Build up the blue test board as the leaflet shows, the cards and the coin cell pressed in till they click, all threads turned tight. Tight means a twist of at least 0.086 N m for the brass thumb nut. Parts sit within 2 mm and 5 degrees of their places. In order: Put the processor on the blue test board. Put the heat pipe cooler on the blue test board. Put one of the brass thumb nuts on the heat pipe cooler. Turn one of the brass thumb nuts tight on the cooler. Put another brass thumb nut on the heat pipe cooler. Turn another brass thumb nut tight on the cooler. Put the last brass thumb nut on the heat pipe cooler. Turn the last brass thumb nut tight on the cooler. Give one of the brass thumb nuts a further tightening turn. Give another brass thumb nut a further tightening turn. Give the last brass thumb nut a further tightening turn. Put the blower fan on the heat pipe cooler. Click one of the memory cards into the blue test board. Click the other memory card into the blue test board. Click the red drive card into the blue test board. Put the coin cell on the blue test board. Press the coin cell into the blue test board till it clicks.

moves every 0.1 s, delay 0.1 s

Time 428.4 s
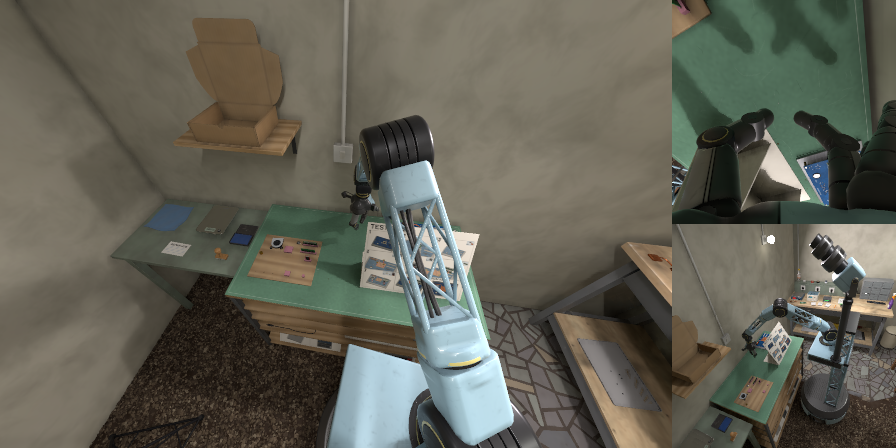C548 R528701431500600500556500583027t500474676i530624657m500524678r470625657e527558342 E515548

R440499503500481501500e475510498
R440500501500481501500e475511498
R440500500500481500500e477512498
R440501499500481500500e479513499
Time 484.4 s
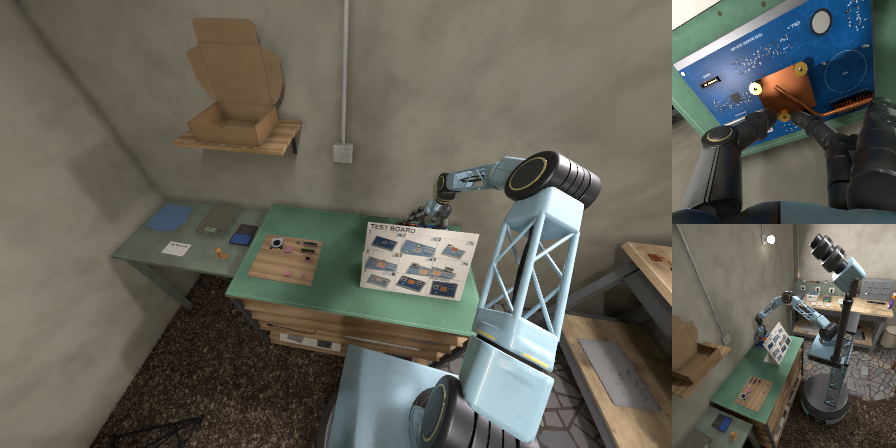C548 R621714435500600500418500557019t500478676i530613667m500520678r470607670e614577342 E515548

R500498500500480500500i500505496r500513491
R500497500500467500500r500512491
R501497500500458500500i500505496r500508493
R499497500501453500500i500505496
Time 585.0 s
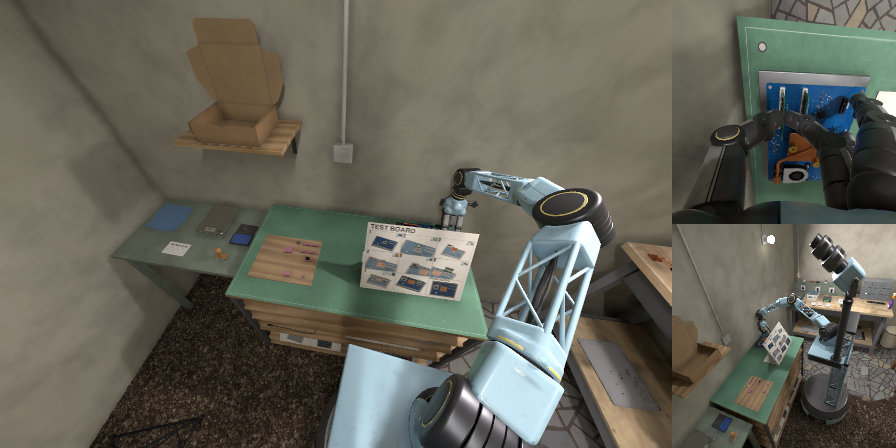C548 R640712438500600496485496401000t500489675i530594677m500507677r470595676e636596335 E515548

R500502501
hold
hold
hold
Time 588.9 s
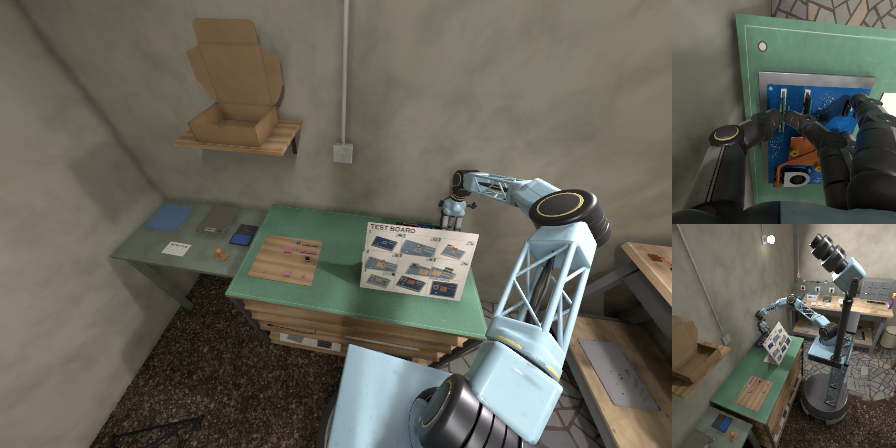C548 R640714438500600496485496401000t500486675i530594677m500509678r470595676e636597336 E515548

R500494499t500497499m500502499
R500493500t500498500
R499491500i500506497m500503500r500505497
R499489500i500517491m500503501r500516491
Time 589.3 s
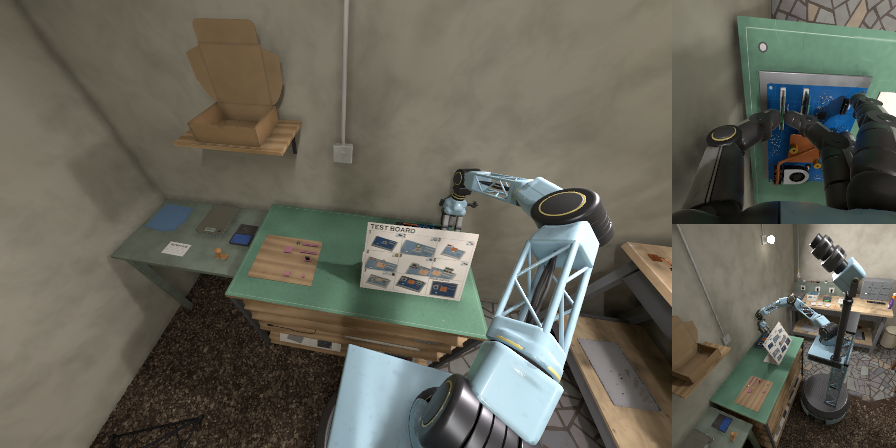C548 R640712438500600496485497401003t500484675i530594677m500510677r470595676e636596335 E515548

R500489499i500519489r500520488
R500491500i500516489m500502501r500519488
R500495500i500513490r500514490
Ri500511492r500509493
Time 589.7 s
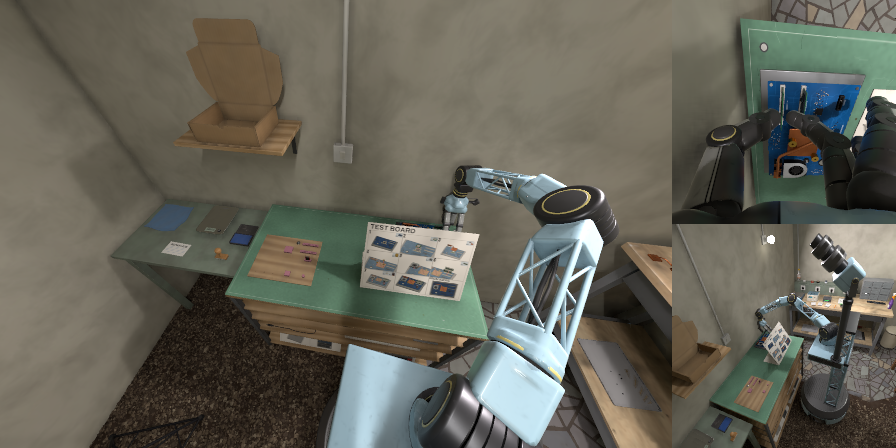C548 R640708438500600496485496401006t500484675i530613666m500513678r470615665e636594335 E515548

Rr500505496
Ri500504497
Rr500501499
R496499500t500498501m500502500
R490498499500502499500r500501499
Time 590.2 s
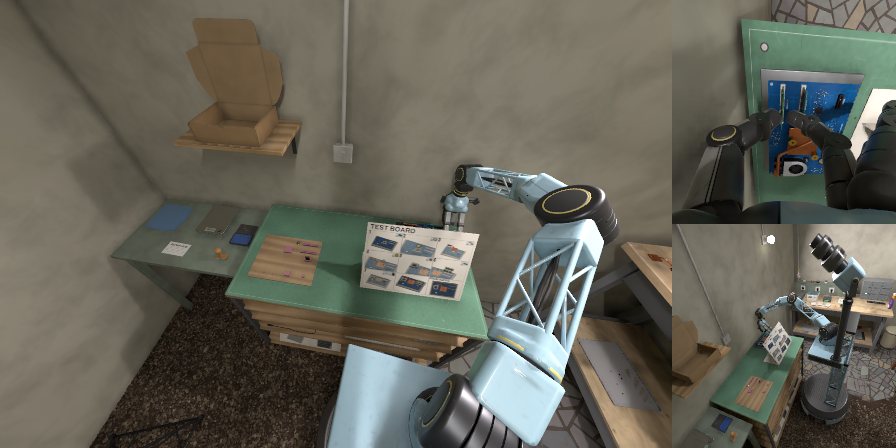C548 R640708438500600496485496401007t500484675i530625657m500514678r470624658e636593335 E515548

R482496499500504499500m500502500
R474496499500507500500t500499500
R464497498499510500500e490490504
R453497498499513500500
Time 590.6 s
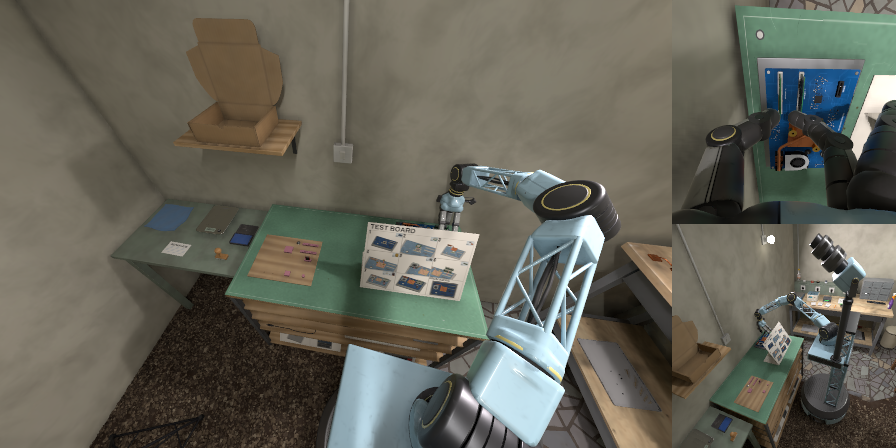C548 R634707438501600496480497402010t500482676i530625657m500516678r470625657e633590335 E515548

R444496499499514500500
R441497499500515501500
R443498499500516501500
R444498498499517501500
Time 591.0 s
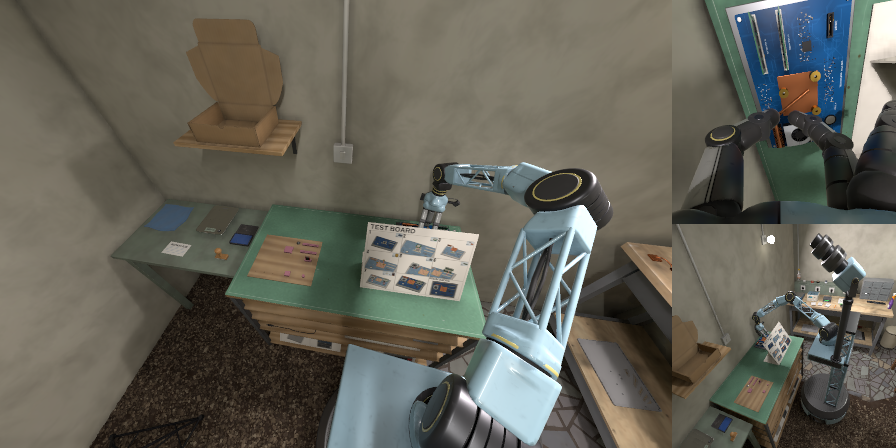C548 R613706438500600496461496408011t500482676i530625657m500516678r470625657e626584338 E515548

R442497500499518500500
R441498500499518500500
R442499499499518500500e472492511
R443498500500519501500
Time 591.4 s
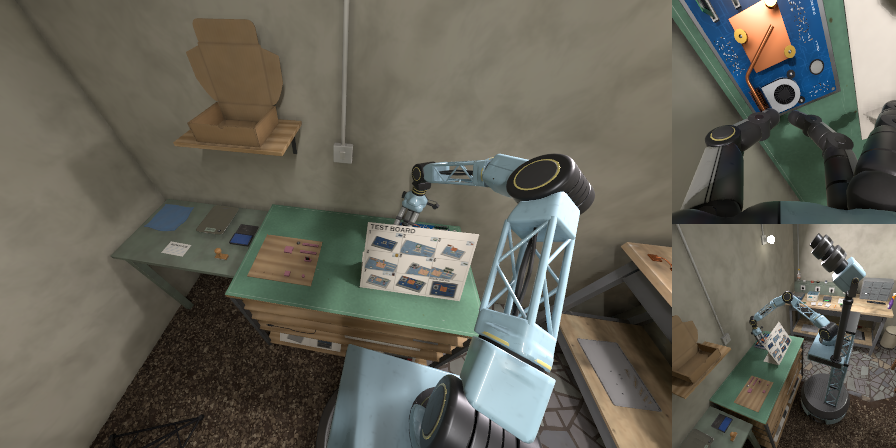C548 R590705437499600496440496420011t500482676i530625657m500516678r470625657e614579343 E515548

R444499500500520501500
R443499500499521501500
R442499499499522501500
R443499499500522501500
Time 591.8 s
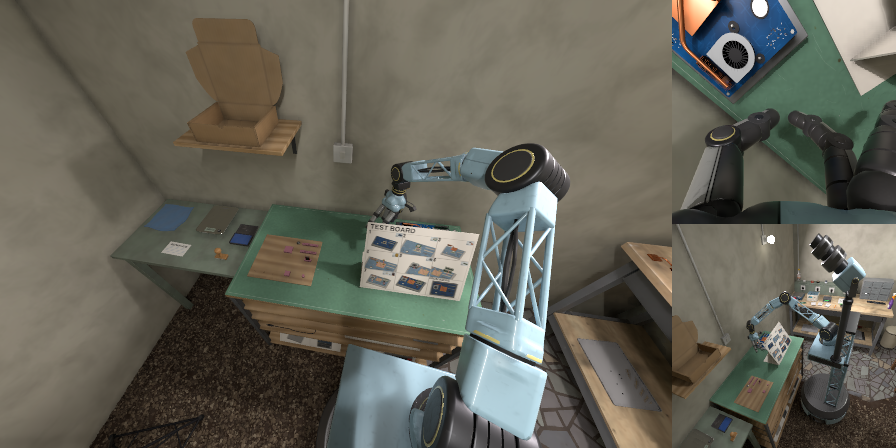C548 R567705438497600496420495441011t500482676i530625657m500516678r470625657e602575348 E515548

R444499498500523500500
R443499498500524500500
R443499497500525501500
R443499496500526501500
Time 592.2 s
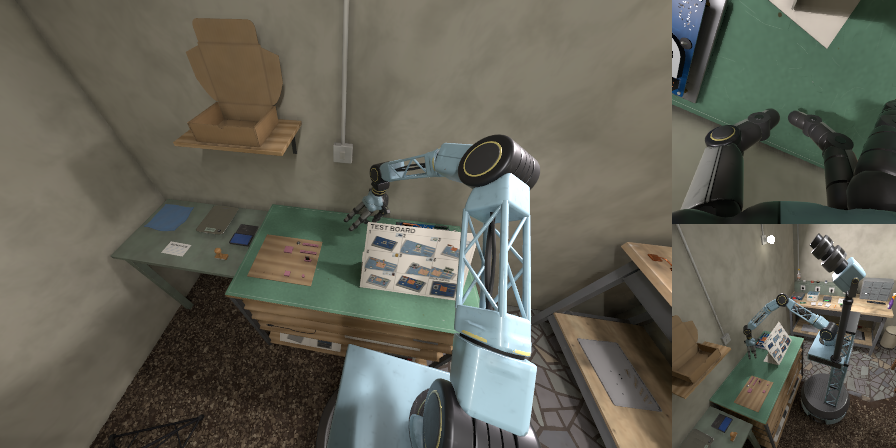C548 R544704437495600498405495470011t500482676i530625657m500516678r470625657e586572351 E515548

R445500494500528501500e463494504
R444500492500529501500
R446500490500531501500
R446500487500532501500
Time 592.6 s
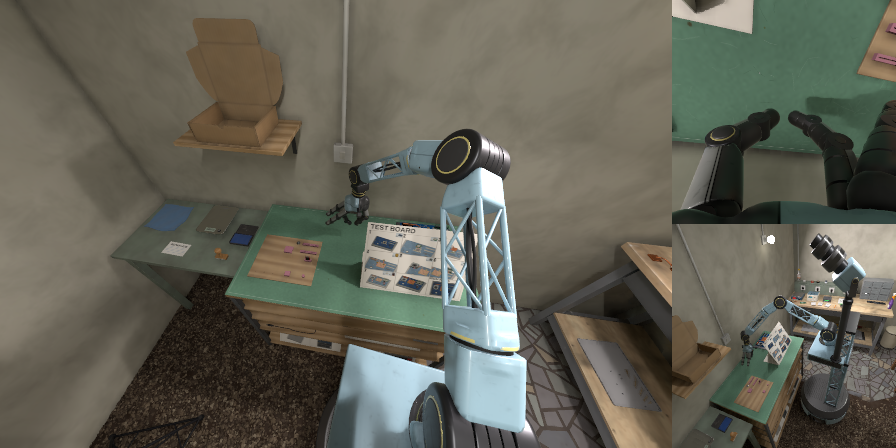C548 R518705435493600500401493513011t500482676i530625657m500516678r470625657e566568353 E515548

R447501484500533500500
R449502480501534500500
R452501477501536500500
R454502472501537501500
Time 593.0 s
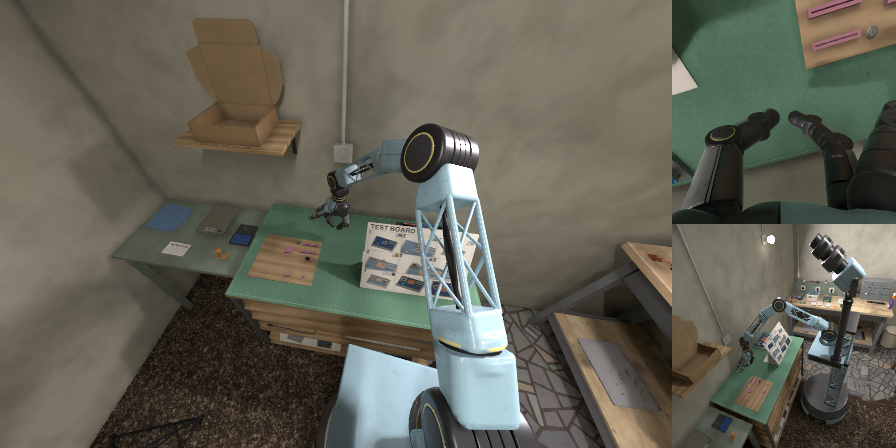C548 R500705430494600504415493552011t500482676i530625657m500516678r470625657e551564351 E515548

R457502469501537500500
R461503464501537500500
R465504461500537500500
R470505458500537500500
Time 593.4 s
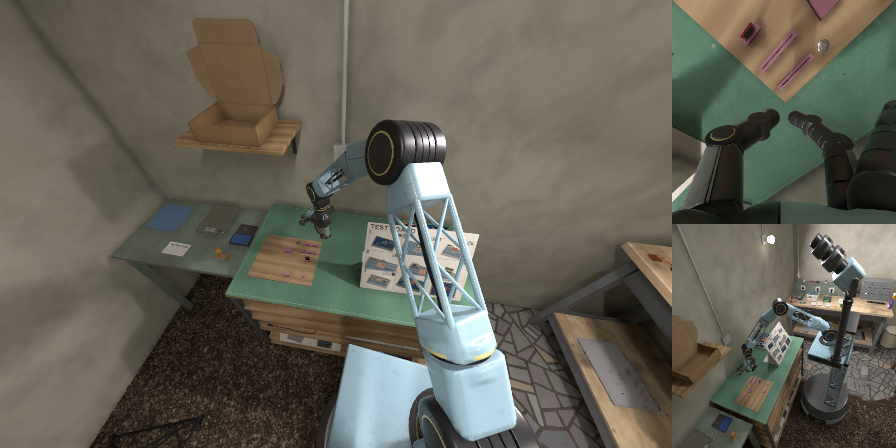C548 R482706418496600508452491587011t500482676i530625657m500516678r470625657e530557343 E515548

R475506460501533500500
R481506465501527499500
R487505472500521499500
R492506480500516499500
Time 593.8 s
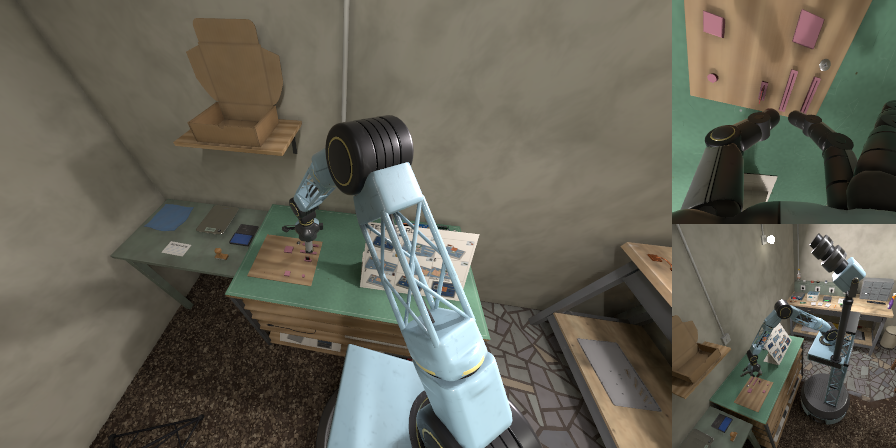C548 R472708403500599510497490599011t500482676i530625657m500516678r470625657e513552333 E515548

R495506485500511500500
R497506490500506500500
R500505495500503500500
R499503498
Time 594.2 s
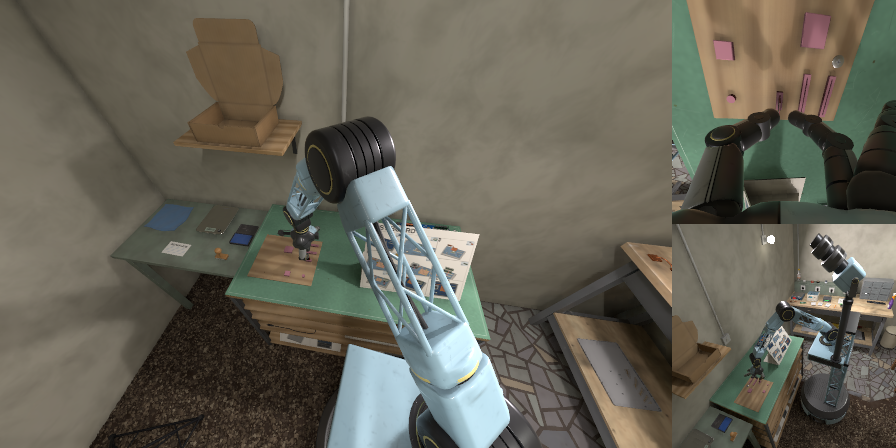C548 R469711396501599510514490598011t500482676i530625657m500516678r470625657e506552328 E515548

hold
hold
hold
hold
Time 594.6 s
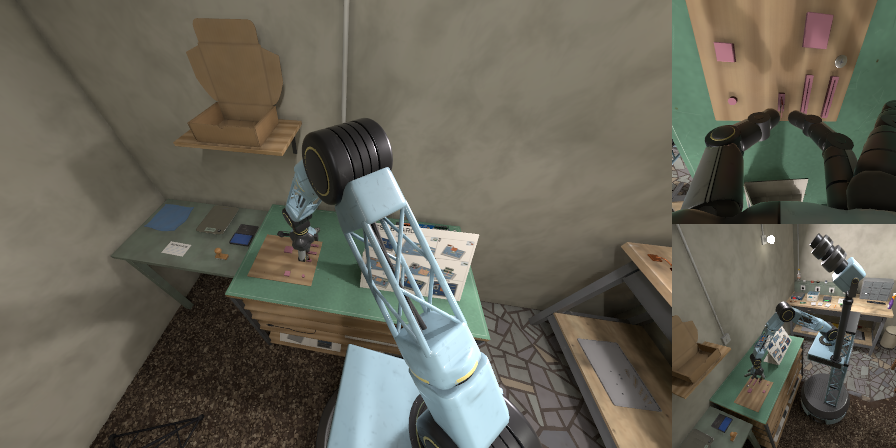C548 R468712396502599510515490598011t500482676i530625657m500516678r470625657e505552328 E515548

R501503499501501500500
R501506499503501500500
R500510498503501500500
R500511499503501500500
R500511499
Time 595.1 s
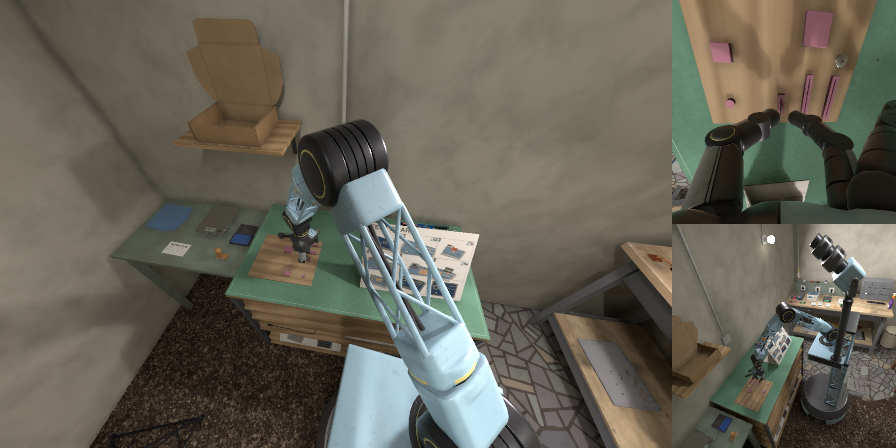C548 R469714396502599513516487598011t500482676i530625657m500516678r470625657e503553327 E515548

R500508499
R501505500
R501504500
hold
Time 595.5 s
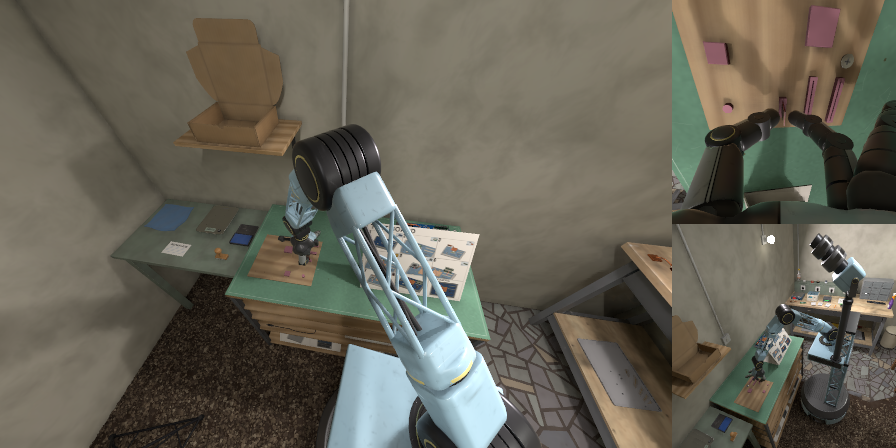C548 R468718395502599514517486598011t500482676i530625657m500516678r470625657e501555328 E515548

hold
Rt500502500m500498500
Rt500505500m500495500
Rm500495500
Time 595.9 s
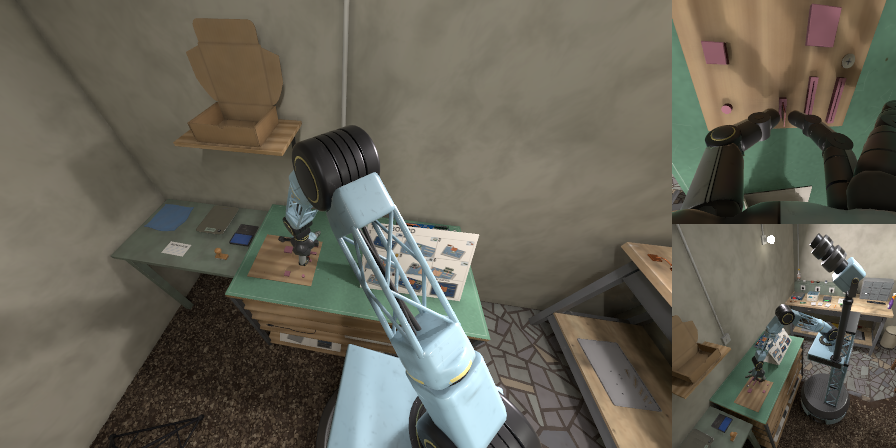C548 R468718395502599514517486598009t500483676i530625657m500515678r470625657e500555328 E515548

Rt500505500m500495500
Rt500505500m500494500
Rt500501499m500498499
Rt500505497i500498501m500491495r500497503
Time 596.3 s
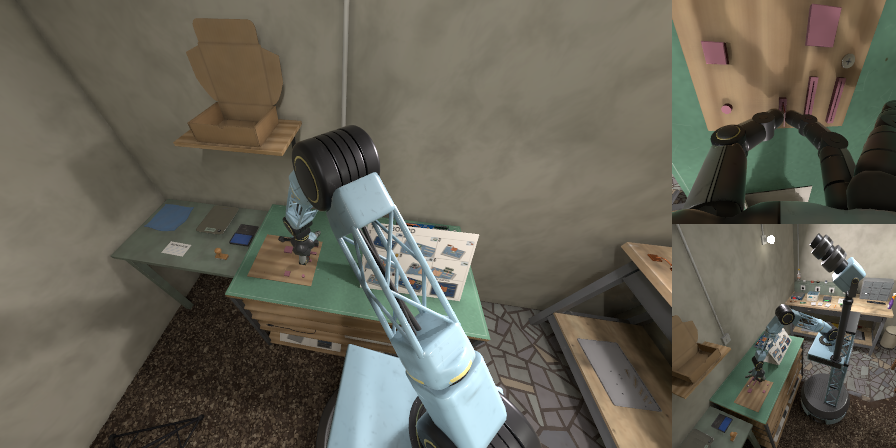C548 R468718395502599514517486598000t500487676i530625657m500510679r470625657e500555328 E515548

Rt500510495i500495505m500483491r500493506
Rt500513494i500493506m500479489r500493506
R500498500i500492506m500480490r500492506
R500496500t500513494i500492506r500492506
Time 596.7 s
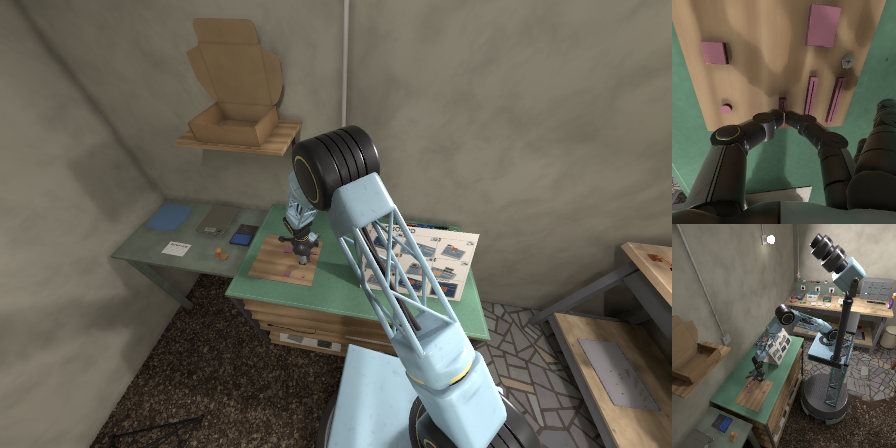C548 R469718395502599514517486598000t500488675i530619662m500509677r470619662e500556328 E515548

R500494500i500492506r500492506
R500492500i500492505r500492505
R500490500i500492505r500492505
R501488500i500492505r500492505
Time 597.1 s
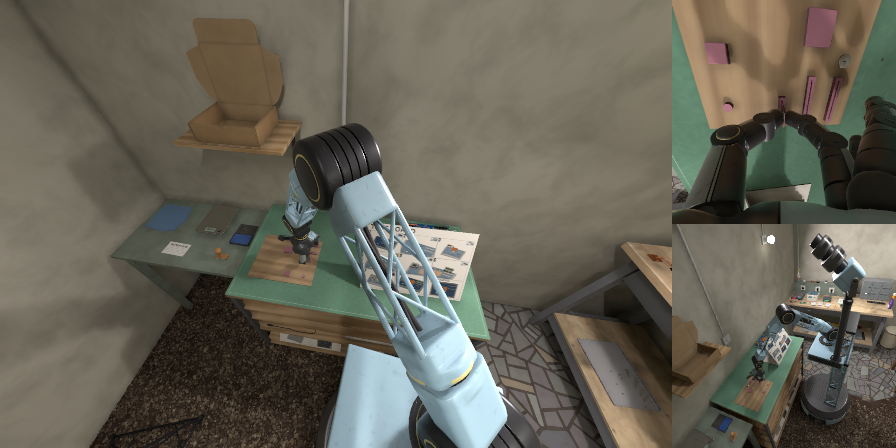C548 R468716395502599514517486598000t500489675i530608670m500509677r470608670e501554327 E515548

R501489499i500492504r500492505
R501491500
R500495500
Ri500495502r500499500
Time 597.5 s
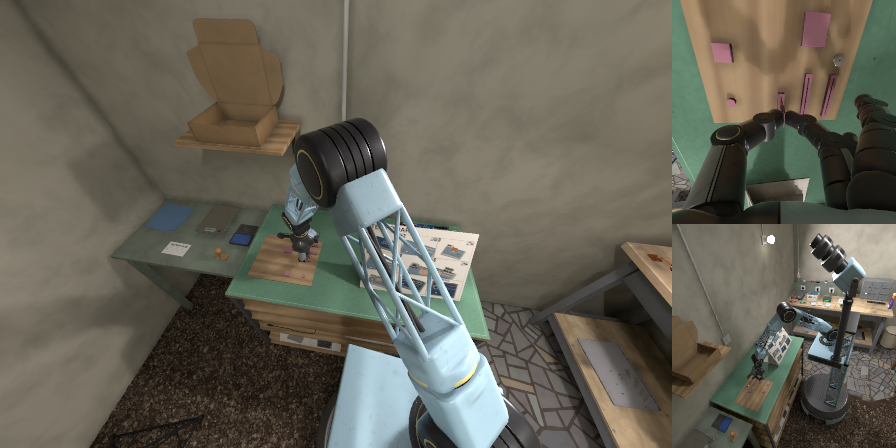C548 R469712395502599514517486598000t500489675i530599674m500509677r470600675e502552326 E515548

hold
hold
Rr500498501
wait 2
R501495504
R503490510
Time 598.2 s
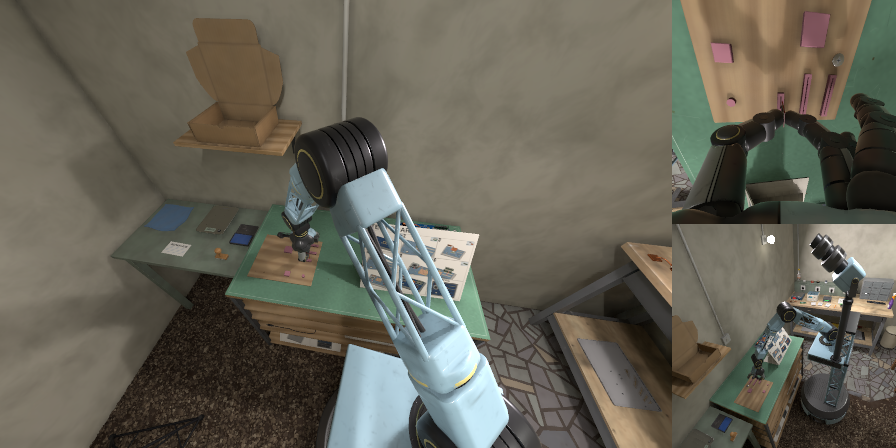C548 R469712395502599514517486598000t500489675i530595676m500509677r470597676e502551325 E515548

R507487519
R512489526
R519490536
R528491543499499500500
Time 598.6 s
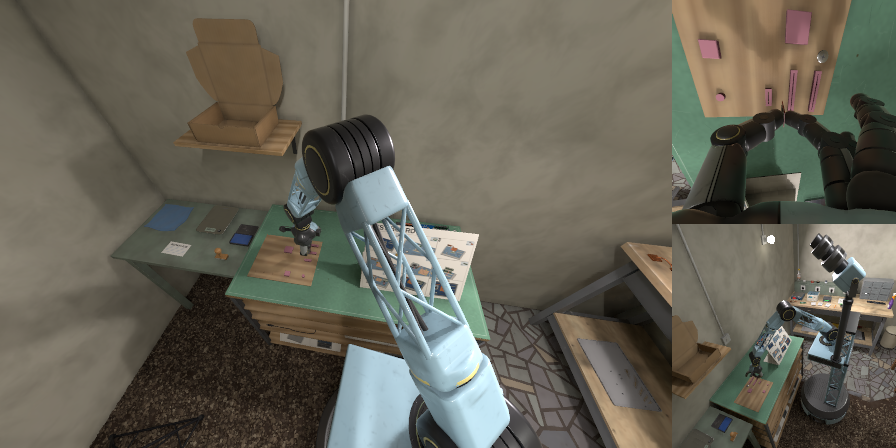C548 R471707402502599514517486598000t500489675i530595676m500509677r470597676e506551327 E515548

R536491544
R542493541
R547495533
R551496527500500500500
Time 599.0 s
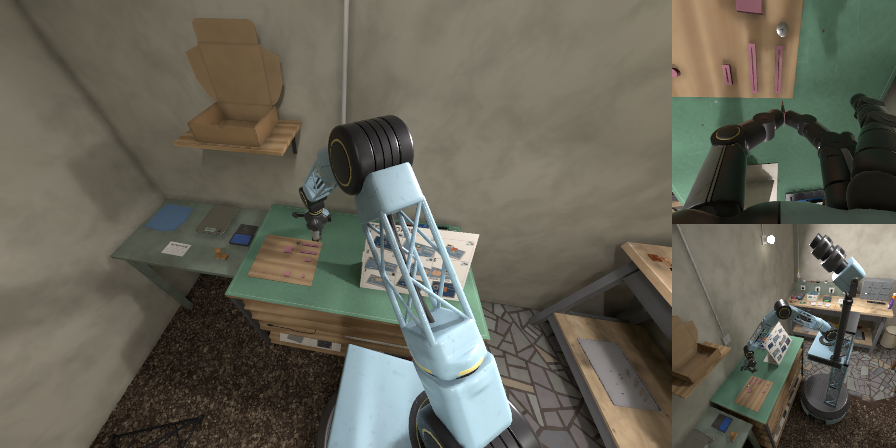C548 R484704418502599513516487598000t500489675i530595676m500509677r470597676e516554335 E515548

R556497520499500500500e538500513
R557497516
R558498511
R558498506
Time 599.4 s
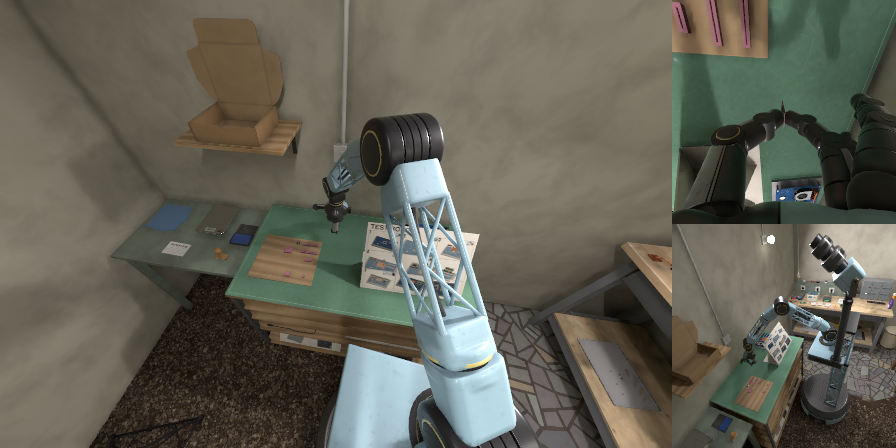C548 R506703427502599512516488598000t500489675i530595676m500509677r470597676e531554341 E515548

R559499501
R560500499499500500500
R559500498
R558500497
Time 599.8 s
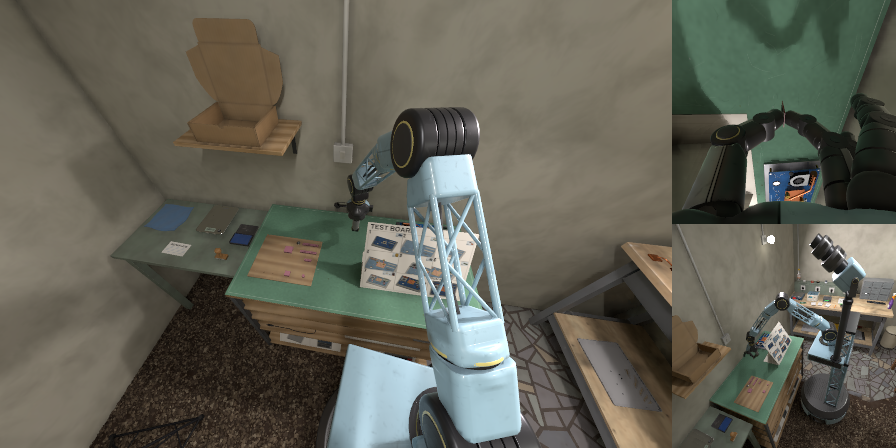C548 R530703429502599512516488598000t500489675i530595676m500509677r470597676e545552342 E515548

R558500495
R559501493499500500500
R559501492
R559501492
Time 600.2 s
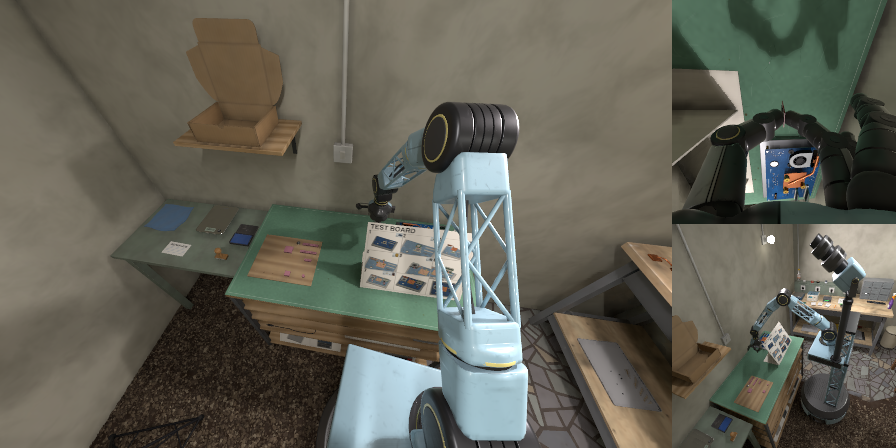C548 R553703426502599511516489598000t500489675i530595676m500509677r470597676e559550341 E515548

R558501491
R558501491
R558502491
R558502491499500499500
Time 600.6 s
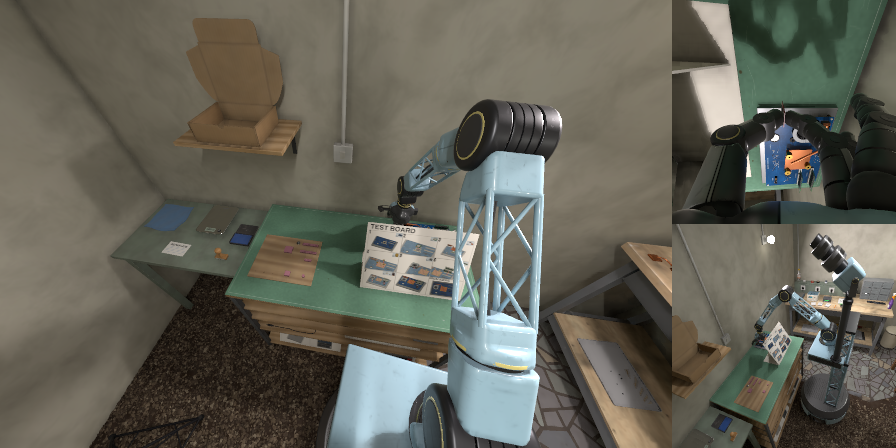C548 R576703423502599510516489598000t500489675i530595676m500509677r470597676e573549339 E515548

R558502491
R558502491
R558503491500500500500
R558503490
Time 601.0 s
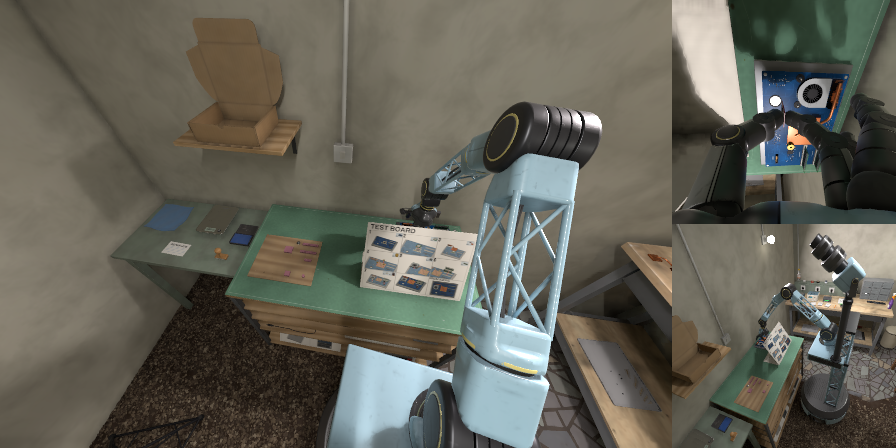C548 R600704419503600509515490598000t500489675i530595676m500509677r470597676e587550336 E515548

R558504491
R556504491
R548504493
R538504494e527508493
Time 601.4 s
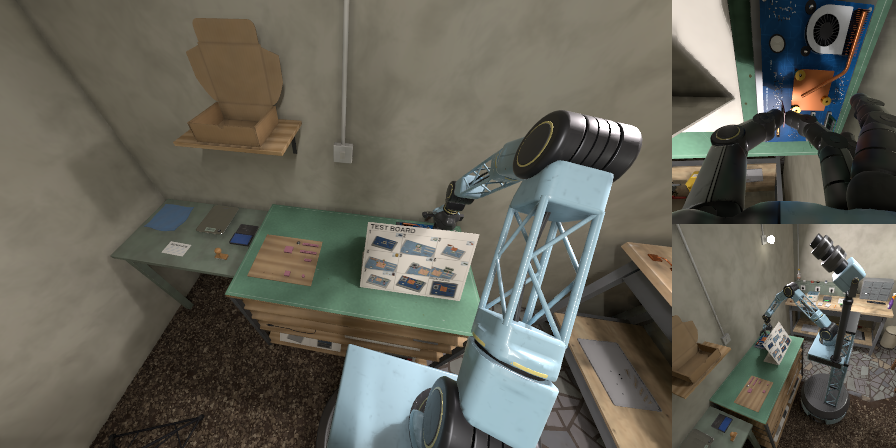C548 R623706415502600509515490598000t500489675i530595676m500509677r470597676e601552333 E515548

R527504495e521508495
R521504497e514506497
R514504498e507505500
R509504499e505504501
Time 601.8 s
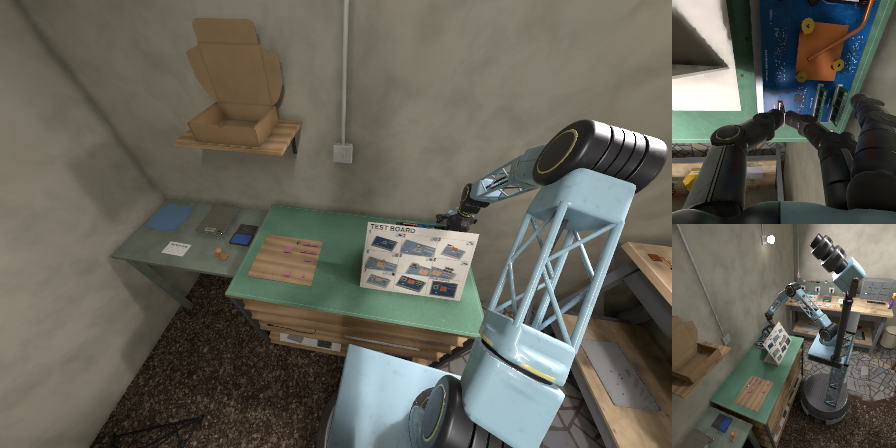C548 R635707413502600509515491598000t500489675i530595676m500509677r470597676e609555331 E515548

R505503499e503503501
Re501501501
hold
R500500500500499500500
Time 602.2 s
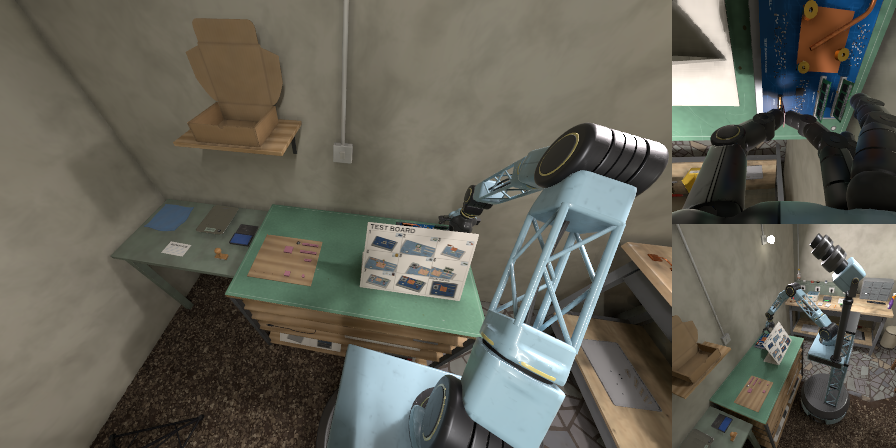C548 R638709413502600509515490598000t500489675i530595676m500509677r470597676e611557331 E515548

hold
hold
hold
R499501499
R498503497
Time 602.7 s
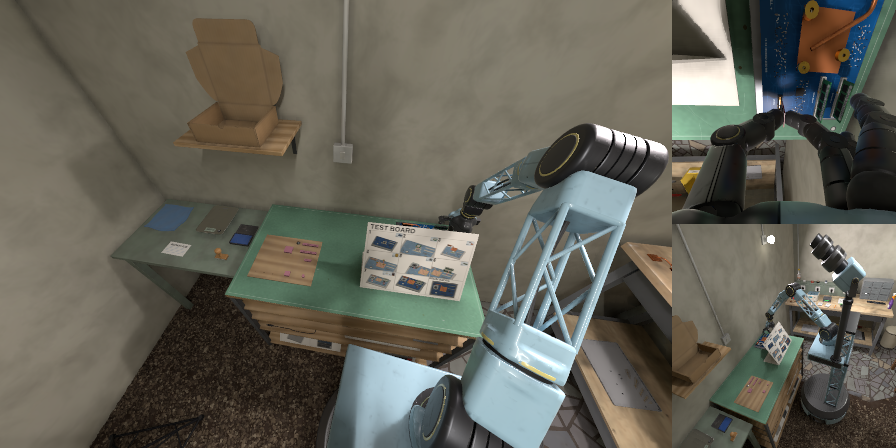C548 R638709412502600509514491598000t500489675i530595676m500509677r470597676e611557331 E515548

R499504497500500501500
R500503499
R501503500
R499502500
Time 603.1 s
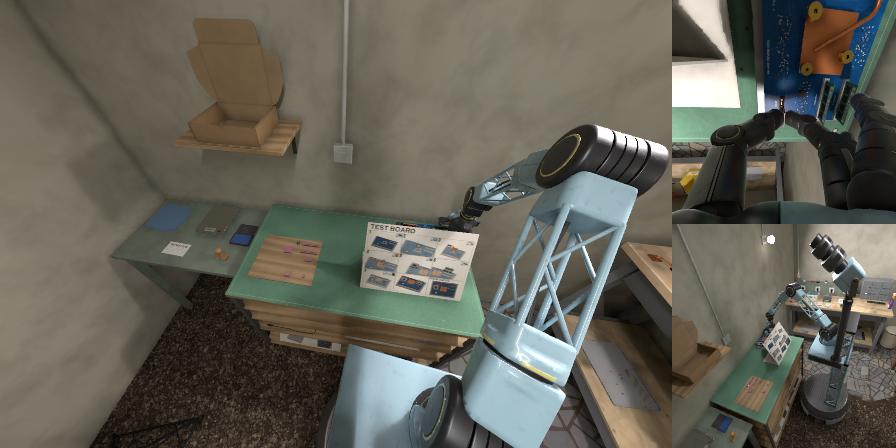C548 R638710412501600509515491598000t500489675i530595676m500509677r470597676e612557331 E515548

R499501500
hold
hold
hold
hold
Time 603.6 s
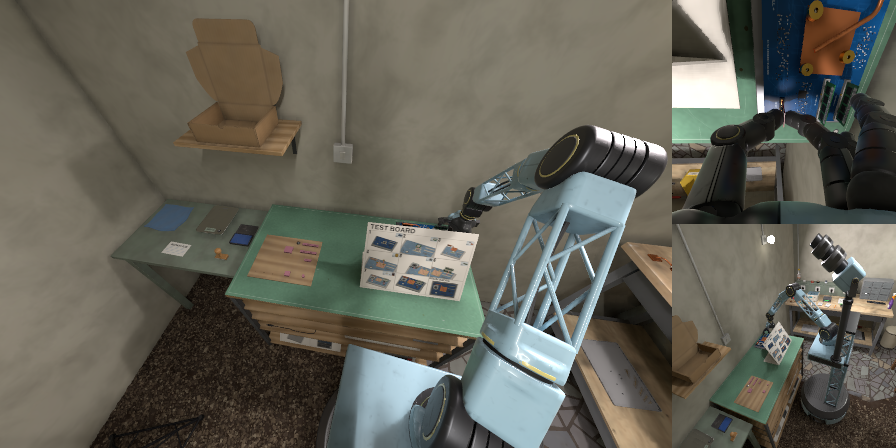C548 R637711412501600509515491598000t500489675i530595676m500509677r470597676e612558331 E515548

hold
R500501500500501499500
R500502500
R500503500
hold
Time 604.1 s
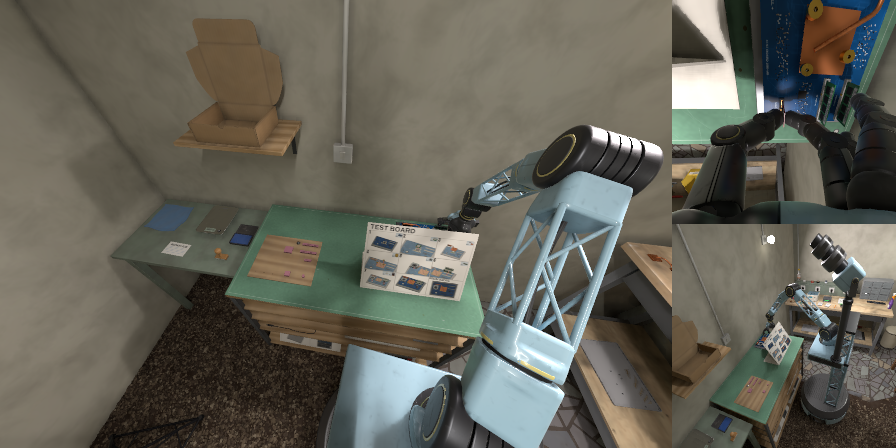C548 R637711412502600509515491598000t500489675i530595676m500509677r470597676e611558331 E515548

R500502500
R500503500
R500505500
R500506500
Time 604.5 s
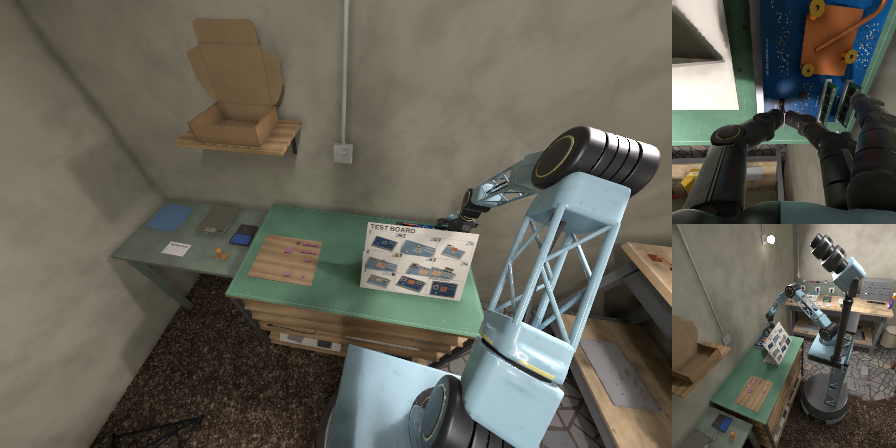C548 R638712412502600509515491598000t500489675i530595676m500509677r470597676e611558332 E515548

R500507499
R500510499
R500512499
R500512500
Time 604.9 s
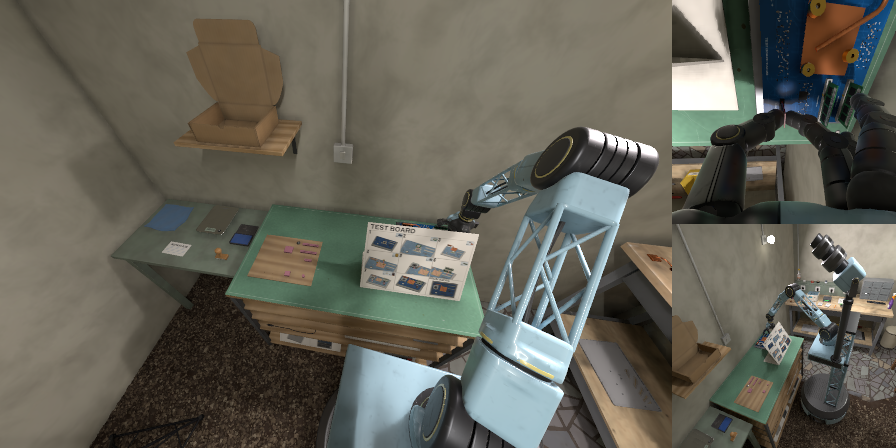C548 R638713412502600510515490598000t500489674i530595676m500509677r470597676e612559333 E515548

R500511500
hold
R500510500
R500507500
R500503500
R500500500
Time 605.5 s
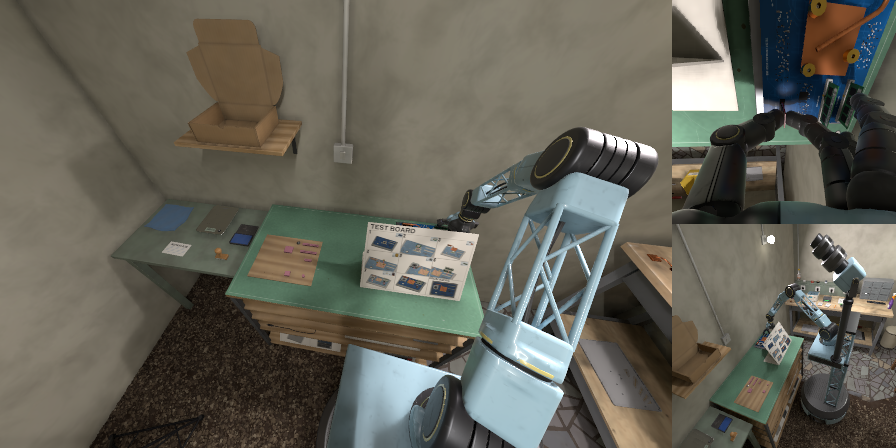C548 R638713412502600510515490598000t500489674i530595676m500509677r470597676e612559333 E515548

R500498500
R500496500
R500495500
hold
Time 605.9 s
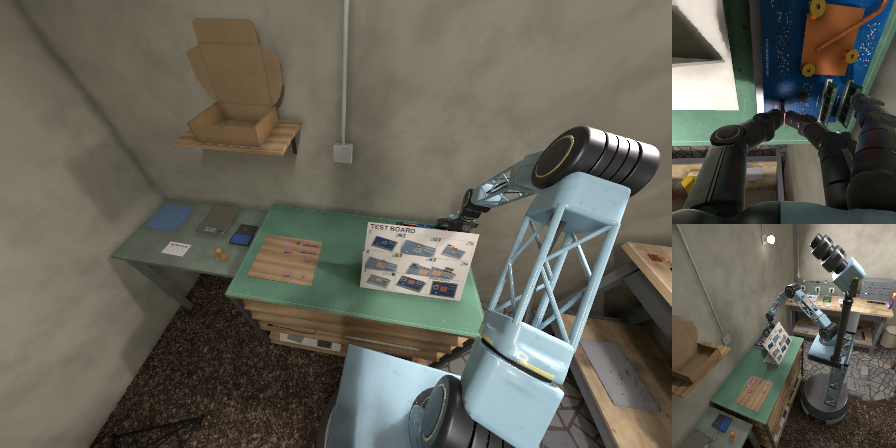C548 R637712412502600509515491598000t500489675i530595676m500509677r470597676e611558332 E515548

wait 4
R500499500t500506498m500490496
R500500500t500501500m500499500
Rt500499500m500501500
R500500500
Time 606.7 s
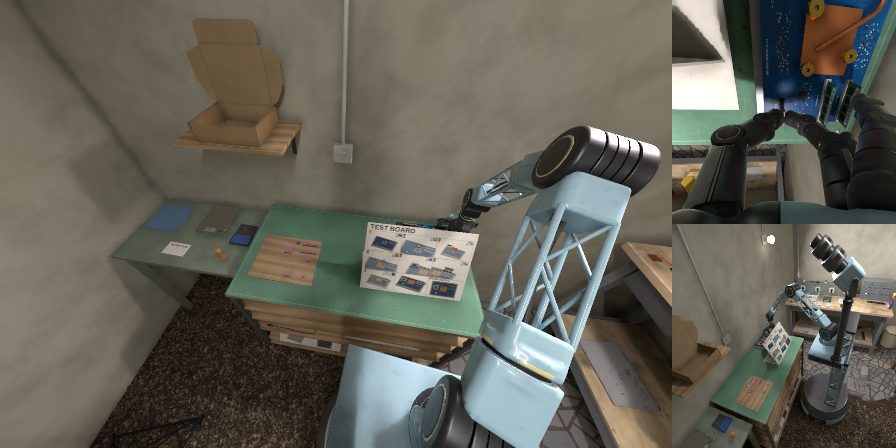C548 R637712412502600509515490598000t500488675i530595676m500510678r470597676e611558332 E515548

R500498500t500499499m500501499
R500496500
R500493500t500496500m500504500
R500491499t500496500
R500487499i500504498r500503498
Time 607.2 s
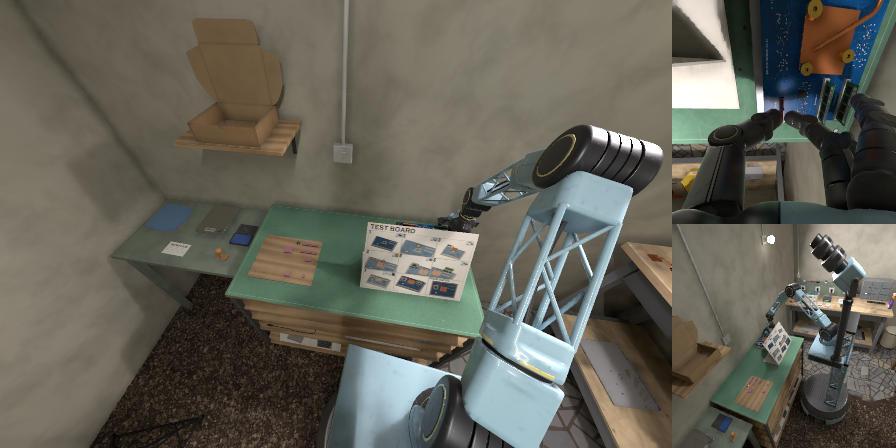C548 R637711412502600509515490598002t500486675i530595676m500511677r470597676e611557331 E515548

R500485499i500515492m500503500r500515491
R500486500t500498501i500520489r500517490
R500489500i500519488m500502501r500516490
R500494500i500514489r500514490
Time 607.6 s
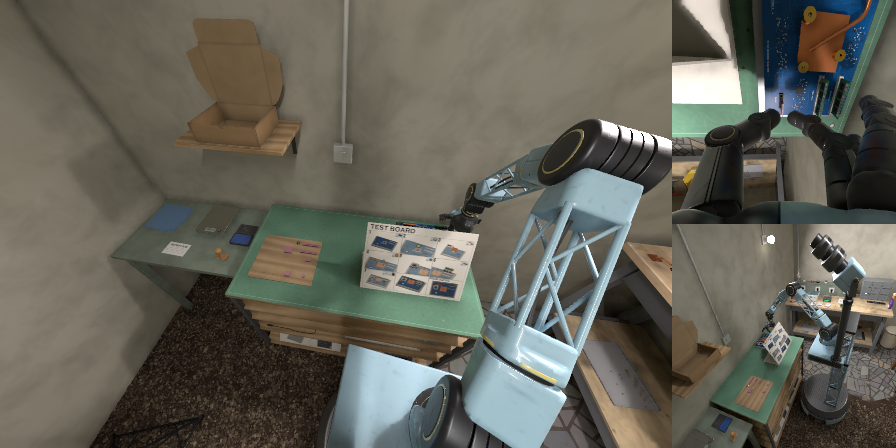C548 R637705412502600509515490598010t500483675i530611667m500515677r470612667e610553329 E515548

Ri500510492r500510492
hold
R500500500r500503497
Ri500501499
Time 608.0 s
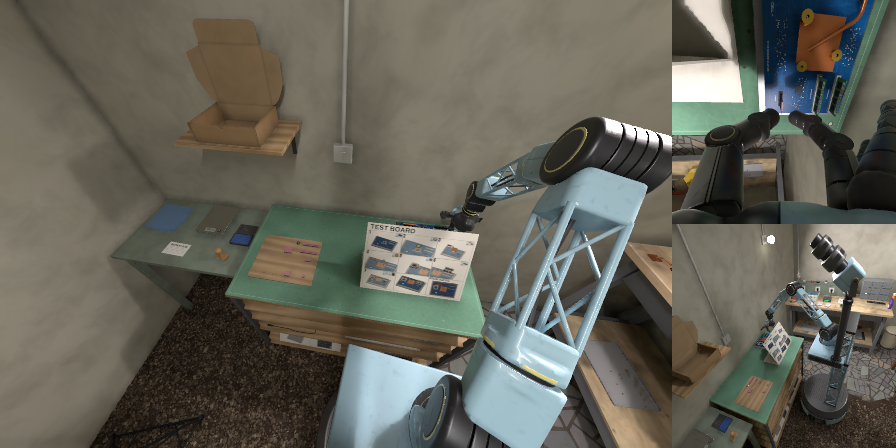C548 R637704412502600509515490598012t500482676i530624658m500516678r470623659e610553328 E515548

Rt500496502m500504501
Rt500478507m500521506r500501499
Rt500457507m500548506
Rt500440501m500562500
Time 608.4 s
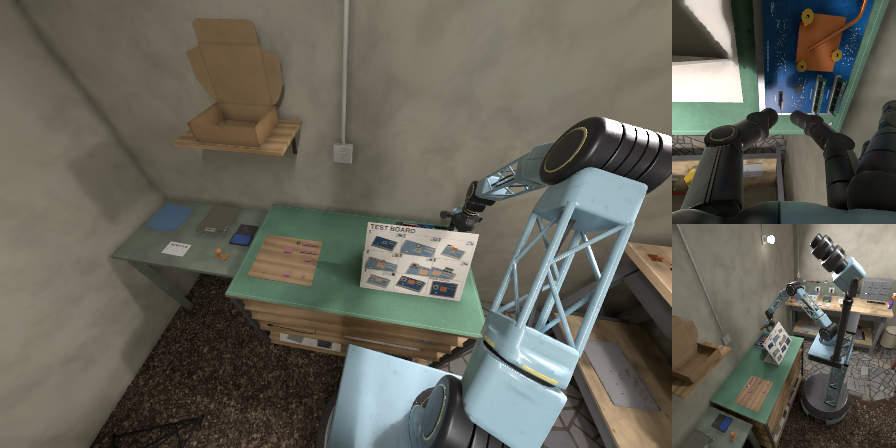C548 R637703412502600509515491598024t500476679i530624657m500523681r470624657e610553328 E515548

Rt500447495m500552494
Rm500529493
Rt500480493
hold
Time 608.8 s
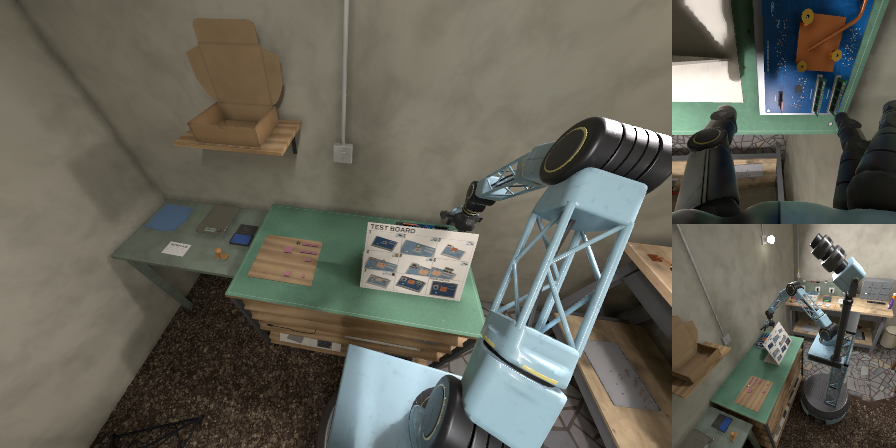C548 R637703412502600509515491598148t500416680i530624657m500587680r470624657e610553328 E515548

hold
R493500502t500501499m500497499
R486499503t500506500m500494500
R476499506t500509500m500491500
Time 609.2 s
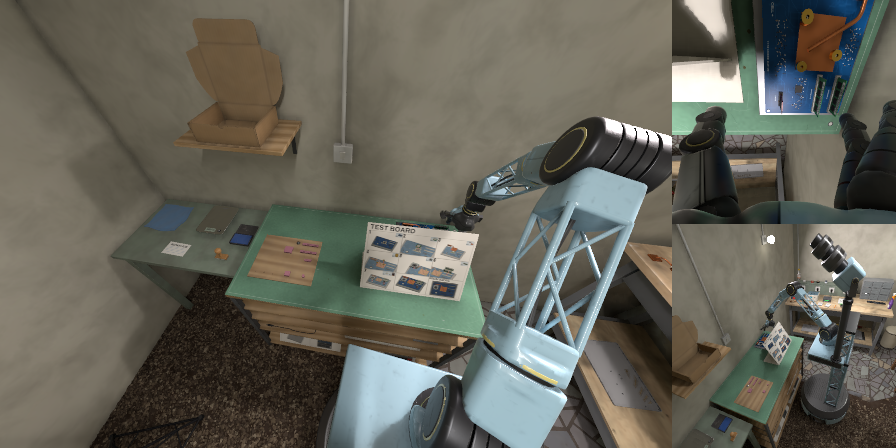C548 R637704412502600509515491598153t500408676i530624657m500589679r470624657e609553329 E515548

R470499507t500510500m500491500
R458500510499499500500t500510499m500490499
R449499512t500508499m500490499
R443499514t500507500m500490500
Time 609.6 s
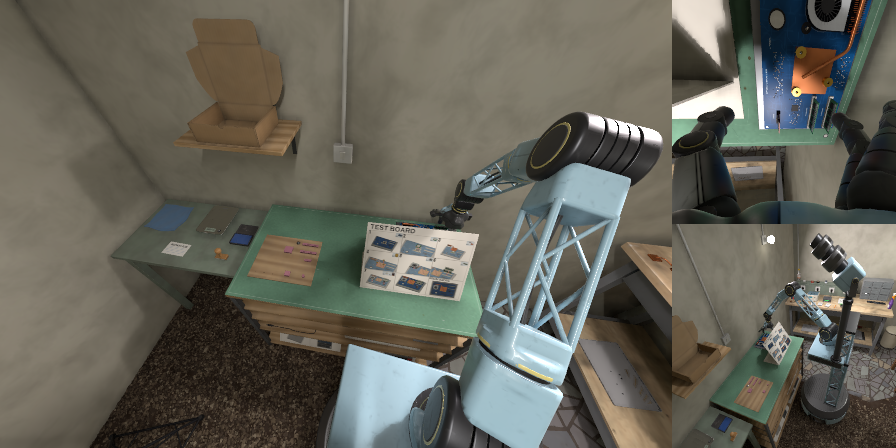C548 R625703415502600509515491598133t500420676i530624657m500576679r470624657e602552331 E515548

R443499514500499500500t500506500m500490500
R444500513t500507500m500489500
R444500513t500508500m500489500
R443500513499499500500t500508500m500489500
